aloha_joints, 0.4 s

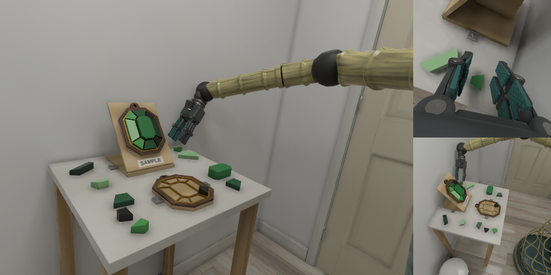R joints 93 35 66 59 144 68 -90, 940 -223 64, -7 61 -79, 99 12 0, 43. Torso joints 627. Base. Camera 196 348 325, 69 -68 -26, -68 -73 11
[1.625, 0.616, 1.152, 1.031, 2.516, 1.180, -1.572, 0.38, 0.627, 0.000, 0.000, 0.000]

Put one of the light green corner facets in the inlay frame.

[1.596, 0.609, 1.157, 1.012, 2.513, 1.176, -1.598, 0.38, 0.627, 0.000, 0.000, 0.000]
